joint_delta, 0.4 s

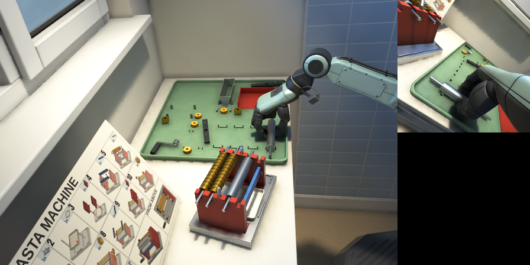R joints -30 -4 111 9 -71 -15, 454 270 29, 0 0 -100, 71 71 0, 19, tips 19 38 148, 31 75 150, 8 76 149, -13 48 76. Torso joints 689. Base. Camera -211 913 720, 70 -40 -59, -56 -82 -11

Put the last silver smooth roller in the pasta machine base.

R501506532499463505485t503524491i498489496m500490496r500501496
